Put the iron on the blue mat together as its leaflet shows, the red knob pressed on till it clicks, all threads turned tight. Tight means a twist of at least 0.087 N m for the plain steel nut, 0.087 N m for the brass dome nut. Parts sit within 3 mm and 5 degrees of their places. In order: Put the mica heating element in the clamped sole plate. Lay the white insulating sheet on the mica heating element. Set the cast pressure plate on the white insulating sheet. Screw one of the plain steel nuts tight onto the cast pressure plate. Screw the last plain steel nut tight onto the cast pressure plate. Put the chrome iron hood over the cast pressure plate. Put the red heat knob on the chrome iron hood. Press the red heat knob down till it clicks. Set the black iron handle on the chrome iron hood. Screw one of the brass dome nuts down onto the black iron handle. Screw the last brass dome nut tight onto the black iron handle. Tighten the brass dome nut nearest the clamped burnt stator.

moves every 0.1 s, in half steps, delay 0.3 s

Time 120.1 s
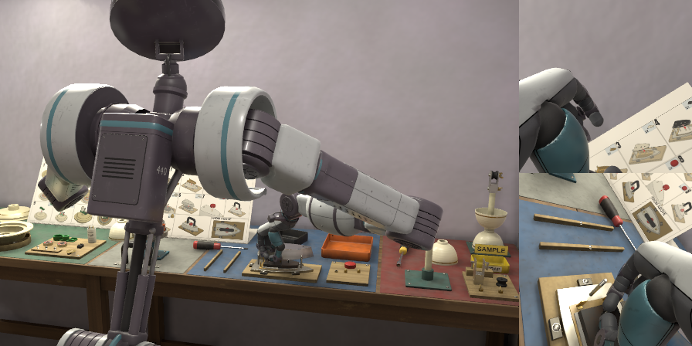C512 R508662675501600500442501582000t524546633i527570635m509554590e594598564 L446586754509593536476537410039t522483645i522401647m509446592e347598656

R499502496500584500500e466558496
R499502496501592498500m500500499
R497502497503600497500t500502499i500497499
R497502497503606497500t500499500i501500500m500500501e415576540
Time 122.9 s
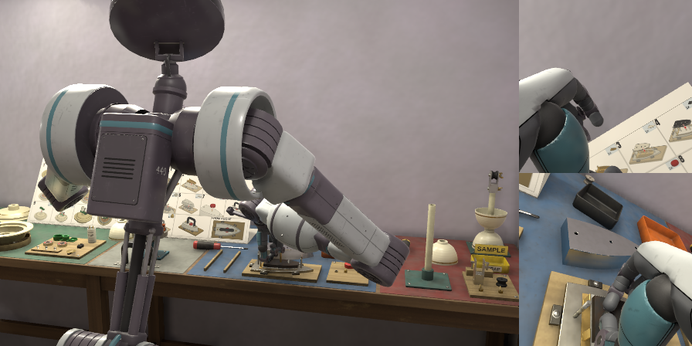C512 R508663674500600500552500586000t524545633i527571635m509554590e576621568 L446586754509593536476537410039t522483645i522401647m509446592e347598657

R501500502499402504500t501503500i500498500m500500503e562426481
R499500502498412506500t501506500i501496500
R499500502498422506500
R499500502499434504500t500501500i500501500
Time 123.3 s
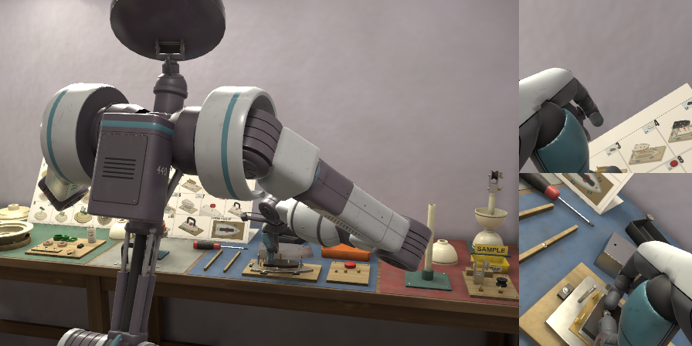C512 R508663674503600500484501599002t524542633i527574635m509554591e589606563 L446585754509593536476537410039t522483645i522401647m509446592e347598656

R499502502499460504500t500503498i500498498m500500499
R500502500499494504500t500502498m500500498
R500502500499532502500i500497499m500500497
R499502498500560500500t500503499e488534486
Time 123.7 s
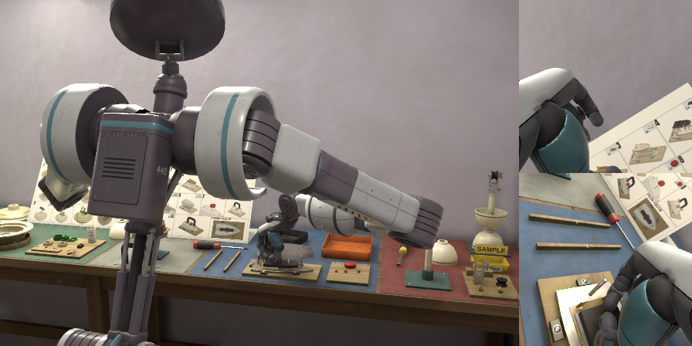C512 R508662675501600500442501581000t524546633i527571635m509554593e594597565 L446585754509593536476537410039t522483645i522401647m509446592e347598656

R499502496501574498500i501497499m500500498
R499502498501586498500t501504499i501496499m500500498
R499502498502594499500t501504498i501495498
R497502497503602497500t501505498e431574530
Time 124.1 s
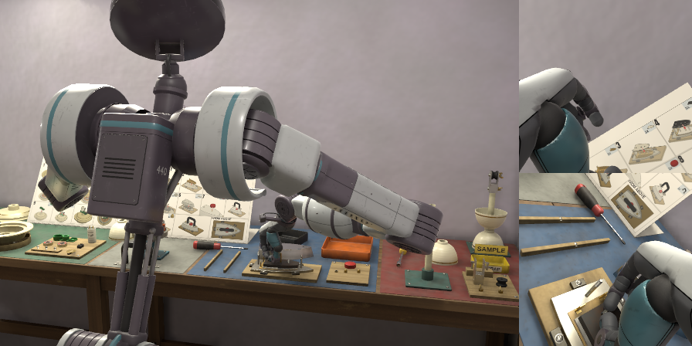C512 R508662674500600499475501597000t524546633i527571635m509554590e592603563 L446585754509593536476537410039t522483645i522401647m509446592e347598656

R497500497501604496500t501506497i501494497m500500499
R496500499501570496500
Rt501507497i501493497m500500499
hold
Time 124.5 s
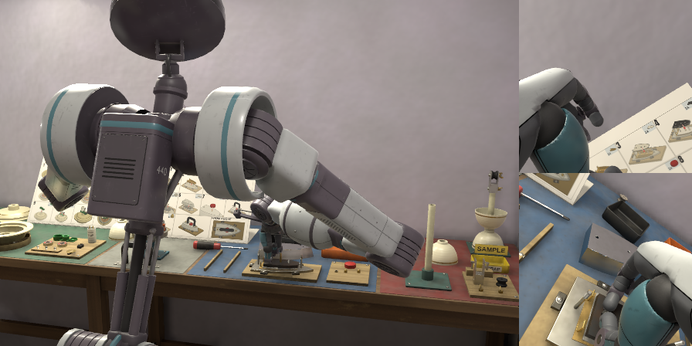C512 R508662673499600500547500588000t524546633i527571635m509554589e578619567 L446585754509593536476537410039t522483645i522401647m509446592e347598656

Rt502508496i501492496m500500499
Rt501507497i501493497
Rt501503499i501497499
R500502500500494500500t500499500i500501500m500500501
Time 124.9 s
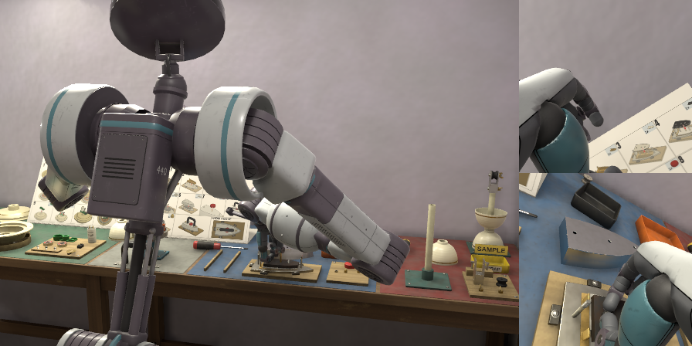C512 R508662673501600500556499583000t524546633i527571635m509554587e575621569 L446585754509593536476537410039t522483645i522401647m509446592e347598656

R501502502499458502500e539468480
R501502504498418501500t500498500i500502500
R503500503498400501500e575426464
R503500503499400504500i500499500m500500505
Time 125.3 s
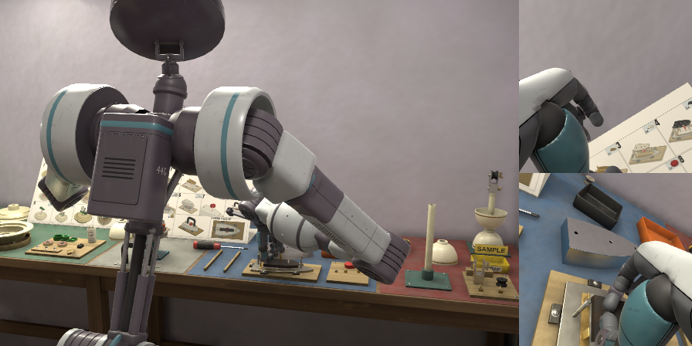C512 R508663674501600500545500589000t524546633i527571635m509554588e578619568 L446586754509593536476537410039t522483645i522401647m509446592e347598656

R501500502501408504500i500495500
R499502502500418506500e539436503
R499500502498426506500t501503499i500498499
R502502501499450504500t503515493i503488492m500500497
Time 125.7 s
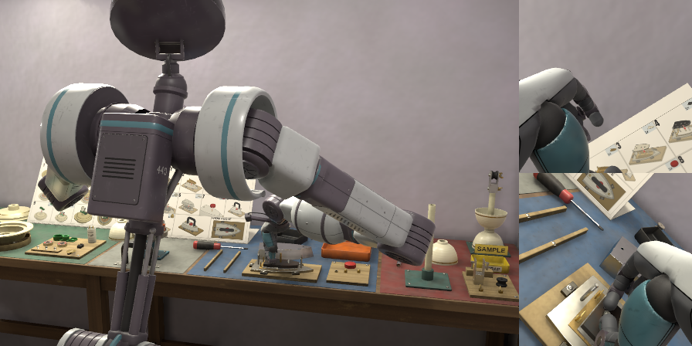C512 R508663674502600500475501597000t524544633i527571635m509554592e591604563 L446585754509593536476537410039t522483645i522401647m509446592e347598656

Rt504525486i505479485m500499496
R501502498499518502500t505530481i506475481
R499504496498550499500t505529481m500500496
R501504496498570499500t506530480i506472479m500500496
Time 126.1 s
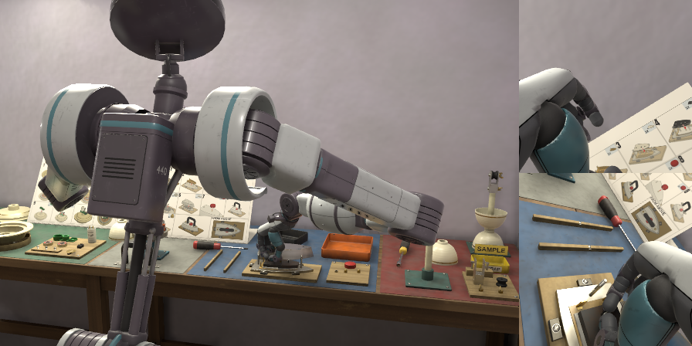C512 R508662675501600500444500583000t524546633i528570635m509554590e595596565 L446586754509593536476537410039t522483645i522401647m509446592e347598656

R501504496500582500500m500500496
R501504496502590499500m500500496e457564506
R499504496501598498500t503516491i503484491m500500499
R499504498501606498500t500499500i500499500m500500502
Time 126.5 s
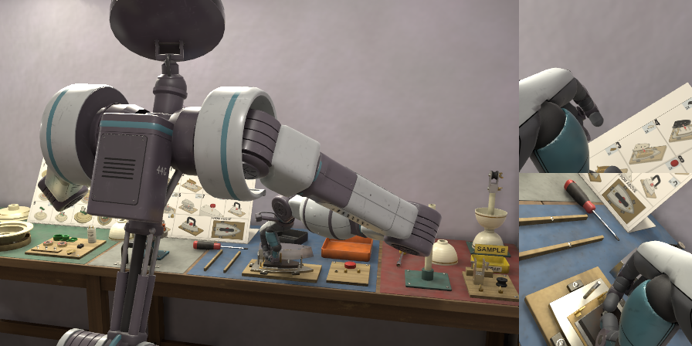C512 R508662674500600499494501600000t523546633i527570636m509554585e590605563 L446585754509593536476537410039t522483645i522401647m509446592e347598656

R499502498501586496500i500501500e428560537
Rt500499500
R500504500499484498500t500498500i500502500
R502504501498434499500e554454472
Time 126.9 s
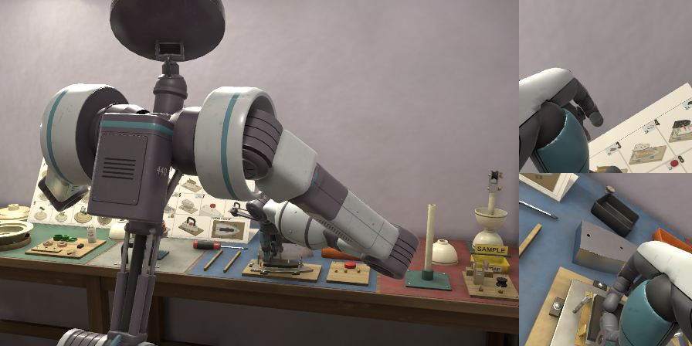C512 R508662673499600500552500585000t523546633i527570636m509554586e577619568 L446585754509593536476537410039t522483645i522401647m509446592e347598657

R501500502499406502500t500495500i499505500
R501500502499400502500i499505500e570426469
R501500502501404504500t501504500i500497500m499501506
R501500502499414504500t501507500
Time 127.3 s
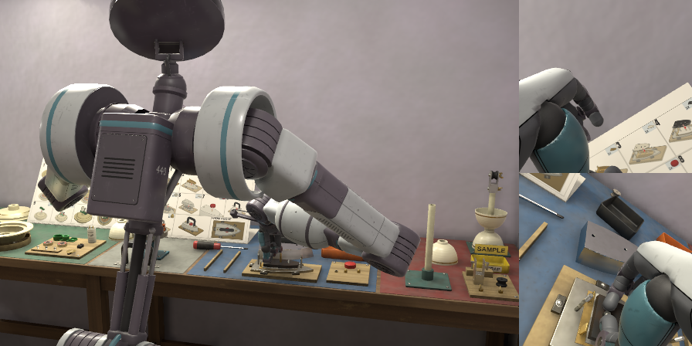C512 R508663674502600499517501598000t523543634i527572635m509554587e585612565 L446585754509593536476537410039t522483645i522401647m509446592e347598656

R501500502499424504500
R501500502499440504500t501501500i500501500m500500502
R499502502499466504500t501503498i501497498m501500500
R500504500499500504500i501496498m500500498e503494503
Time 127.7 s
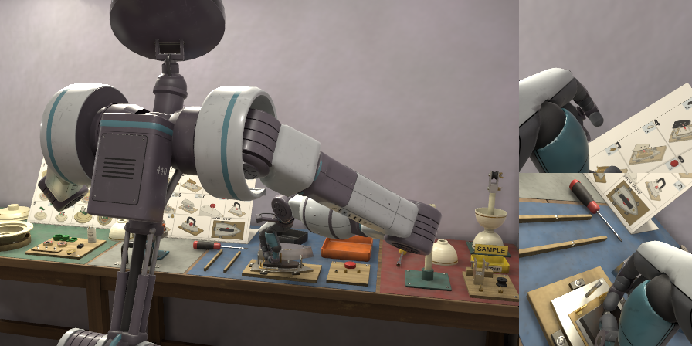C512 R508662674502600500449501586000t524546634i527571636m508554592e594598564 L446585754509593536476537410039t522483645i522401647m509446592e347598656

R501504498499538502500
R501502498500562500500m500500498
R499502498500574500500t501504498m500500498
R499502496501586498500t501505498i500496498
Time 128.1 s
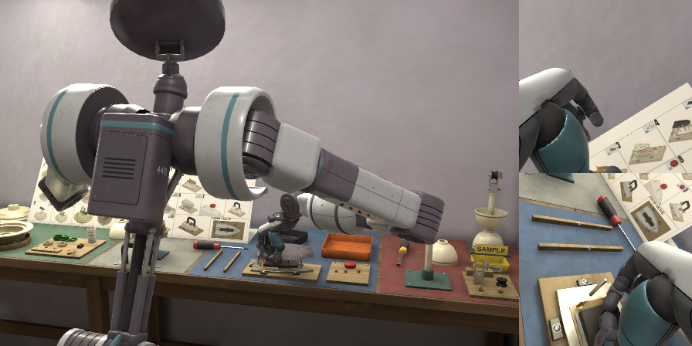C512 R508662675501600500452500588000t524546633i527571635m508554591e595596565 L446586754509593536476537410039t522483645i522401647m509446592e347598656

R499502496501596498500t501504498e447570516
R497502497501602496500t500501500i500499500m500500501
R497502497501600496500t500499500i501500500e420570543
R498500499501564496500t500499500i500501500
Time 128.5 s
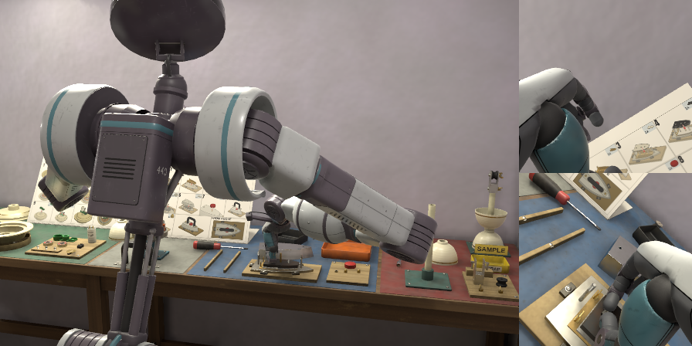C512 R508662674499600499521501598000t524546633i527571635m508554589e587610564 L446585754509593536476537410039t522483645i522401647m509446592e347598657

R498500501501514496500t500498500i500501500
R501502502501458498500t500498500i500502500
R502502501498416499500t500496500i500504500e567440465
R504500501499400502500
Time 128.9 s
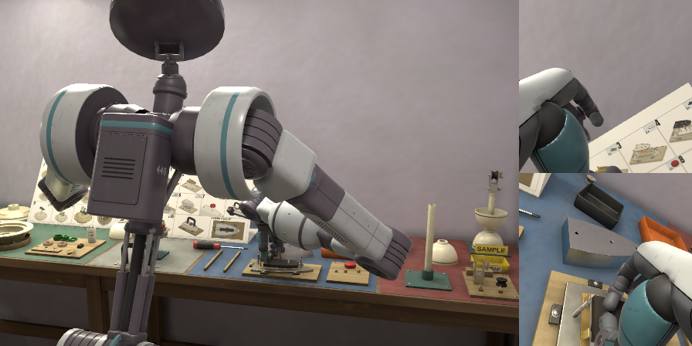C512 R508663674500600500550500587000t524545633i527571635m508554590e577619569 L446586754509593536476537410039t522483645i522401647m509446592e347598656

R501500502499402504500t500501500i499500500m500500503
R501500502499410504500t501506500i500496500e548430491
R501500504499420504500
R501500504499428504500t500505500i500496501
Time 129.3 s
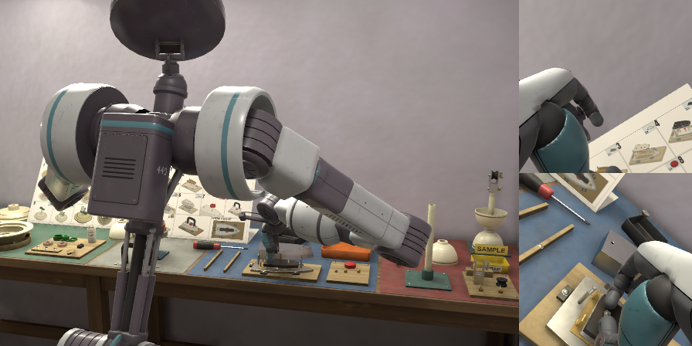C512 R508663674502600499482501598001t524543633i527574635m508554592e590605564 L446585754509593536476537410039t522483645i522401647m509446592e347598656

R499500502499452504500t500503498i500498499
R500502500499482504500m500500498
R499504498499520504500t501504498i501497498m500500497
R499502498499552502500i501496498
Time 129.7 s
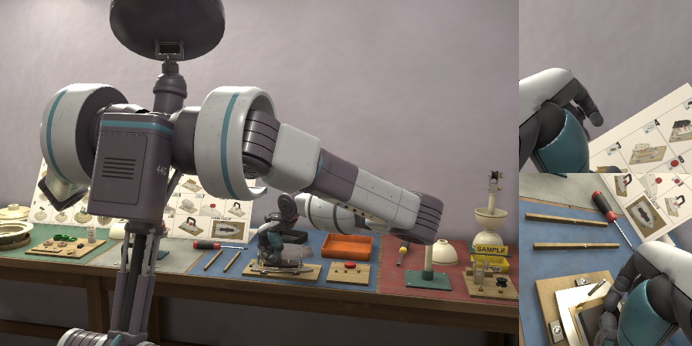C512 R508662675502600500443501582000t524546634i527571636m508554593e595594566 L446585754509593536476537410039t522483645i522401647m509446592e347598656

R499502496500570500500t501505498m500500498e481544488
R499502498501580498500i501495498m500500498
R499502498501590498500t501505498i501494498
R497502497501600498500e439574524
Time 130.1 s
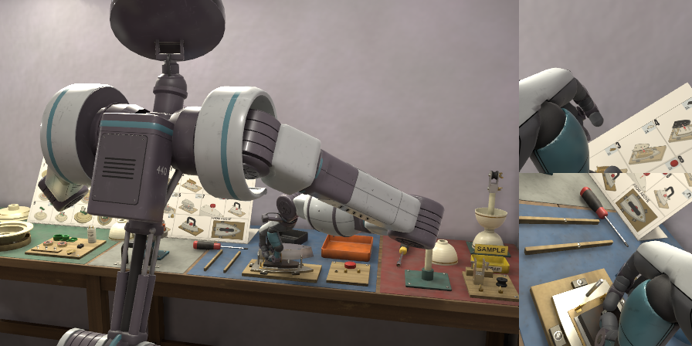C512 R508662674500600499477501597000t524547633i527571635m509554590e593600563 L446585754509593536476537410039t522483645i522401647m509446592e347598656

R497502497501606496500t501507497i501493497m500500499
R497500497501586496500
R498500499501544496500t502508496i501493496m500500499
hold
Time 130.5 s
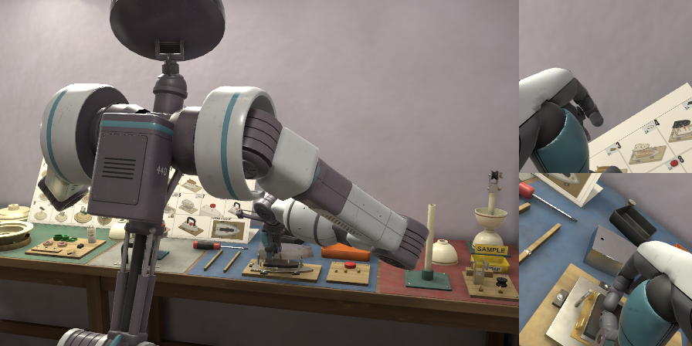C512 R508662673499600499540501592000t524546633i527570635m509554589e581615567 L446585754509593536476537410039t522483645i522401647m509446592e347598656

Rt502509495i501491495m500500499
hold
Rt502510495i502490495m500500498
Rt502511495m500500497
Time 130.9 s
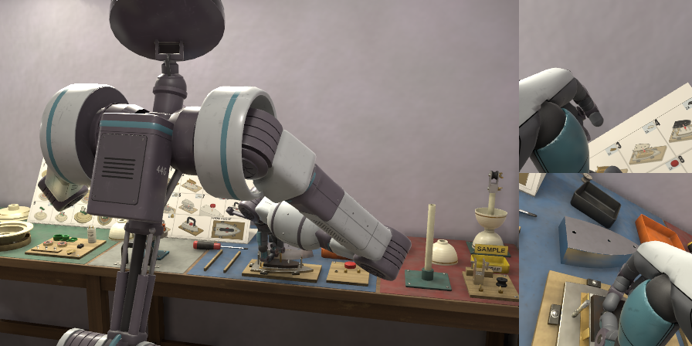C512 R508662673500600500557500582000t524546633i527570635m509555588e576619570 L446585754509593536476537410039t522483645i522401647m509446592e347598656

R499502502t502512494i502489494m500500496
hold
hold
Rt503513493i503488493
Rt503514493m500500501
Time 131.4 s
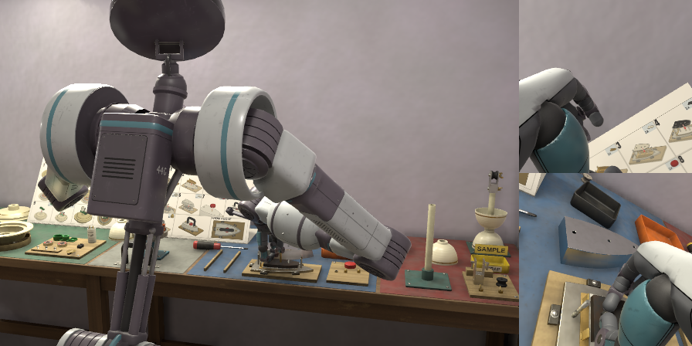C512 R508662673501600500557500582000t524546633i527570636m509555584e576619570 L446585754509593536476537410039t522483645i522401647m509446592e347598656

R500500500i503487492
Rt502515492
Ri501486491
Rt502516491
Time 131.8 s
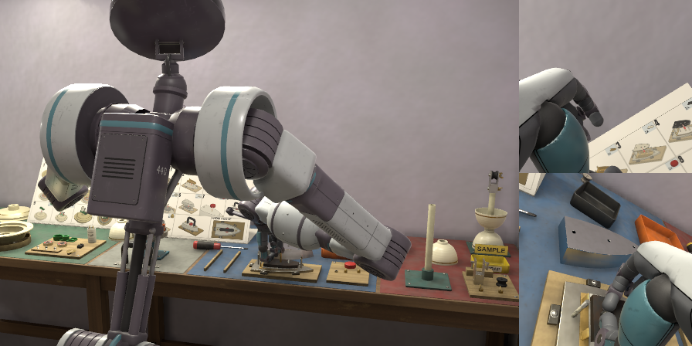C512 R508662673501600500557500582000t525547634i529570636m509555584e576619570 L446585754509593536476537410039t522483645i522401647m509446592e347598656

Rt502514493
R497502503500498500500t501506497i498494497
R497502503500494500500t501500500i498500500
R498502506499462502500t501499500i499501500
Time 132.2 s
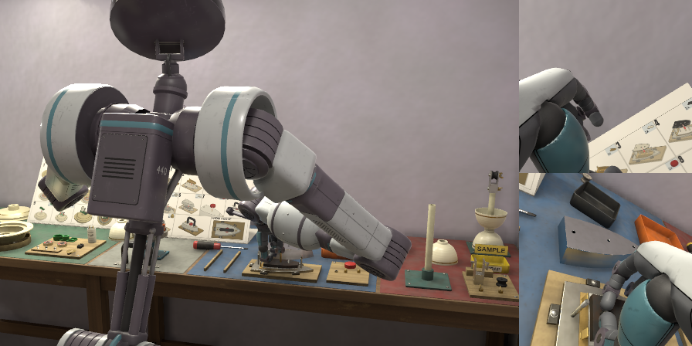C512 R508662673501600500557500582000t524547634i532570635m509555584e576619570 L446585754509593536476537410039t522483645i522401647m509446592e347598656

R500502506499422502500t501499500i500502500e565446465
R503502503499402502500t500499500i500502500
R504502501499400504500t499501499i499503500m500500504
R503500503499408504500t499501499i497496500m500500509e552426486
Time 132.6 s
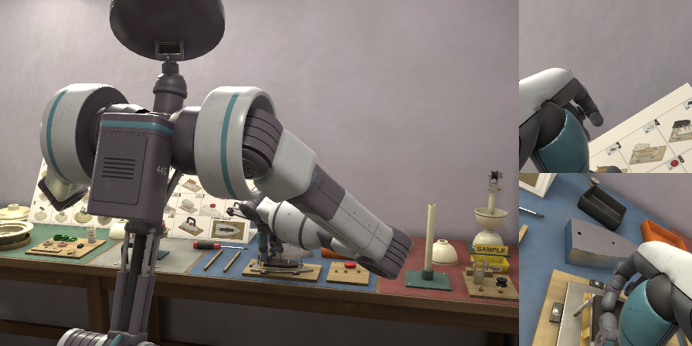C512 R508662674501600499539500592000t524545634i530570635m509555584e583613567 L446586754509593536476537410039t522483645i522401647m509446592e347598656

R503500505499418504500
R499502504499424504500
R499502502499446504500t501502499i500499499
R500502500499476504500t501505498i501498498m500500499
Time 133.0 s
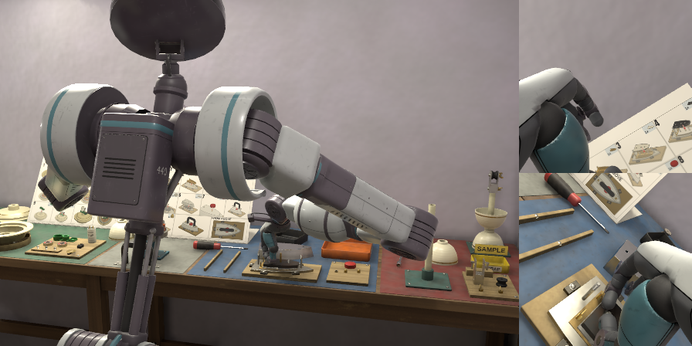C512 R508662675502600500463501593000t524545633i528570636m509554591e593598565 L446585754509593536476537410039t522483645i522401647m509446592e347598656

R501504498499514504500t501506498i501497498m500500497
R501504496499548502500t501506498i501496498
R499504496498566499500t501507497m500500497
R499502496501578498500i500494497e473552494
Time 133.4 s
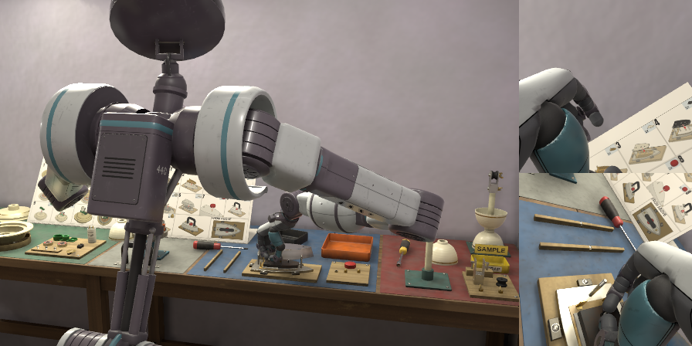C512 R508662675501600500443500582000t524545633i528569635m509555592e595595565 L446586754509593536476537410039t522483645i522401647m509446592e347598656

R499502498501588498500i501493497m500500498
R499502498501596498500t501504498i500496498m500500499
R497502497501604496500t500501500i500499500m500500501e426576539
R497502497501592496500t500499500i500501500
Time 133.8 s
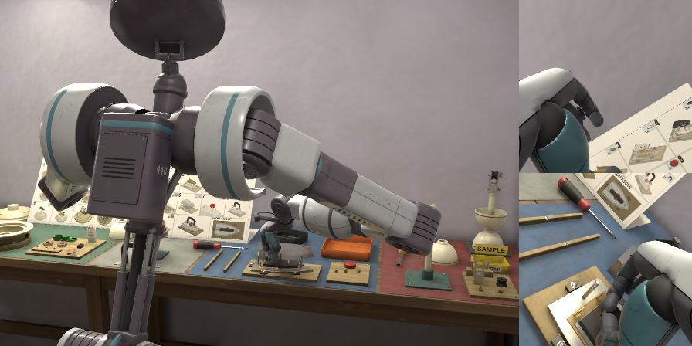C512 R508662674500600499499501600000t523546633i527570635m509555589e589606564 L446585754509593536476537410039t522483645i522401647m509446592e347598656

R496500499501550496500
R498500499501498496500i500502500
R501500502501444498500t500498500e546458478
R504502501498410499500t500496500i500504500
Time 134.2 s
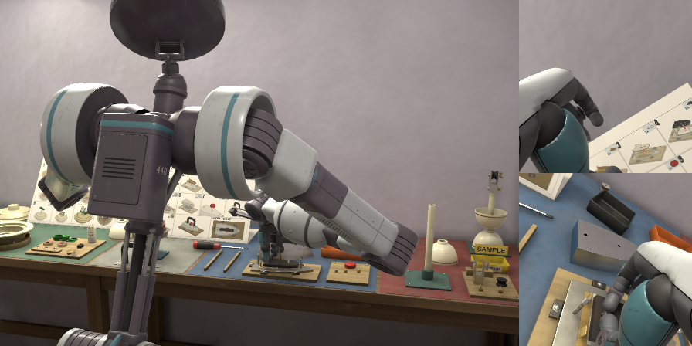C512 R508662674499600500555501584000t523545633i527571636m509555589e577618570 L446586754509593536476537410039t522483645i522401647m509446592e347598656

R504500501499400502500
R501500502499402504500t501503500i500497500m500500503e560426480
R501500504499412504500t501507500
R501500504499422504500
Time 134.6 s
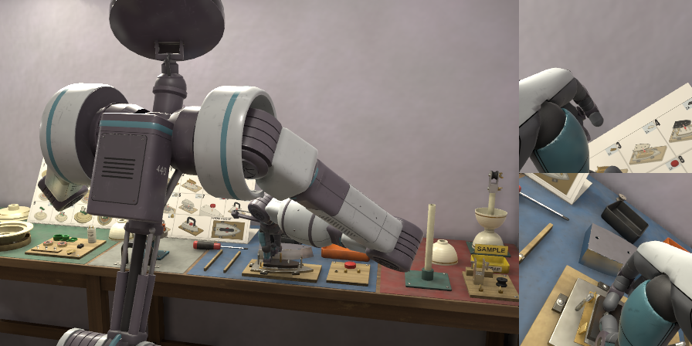C512 R508663674502600499503501600002t523542633i527573635m509555590e588607565 L446585754509593536476537410039t522483645i522401647m509446592e347598656

R501500502499434504500t501501499
R499502502499462504500t501503498i501497498m500500499
R500504500499494504500t501504498i501496498m500500498
R501504498499530502500i501496498m500500497
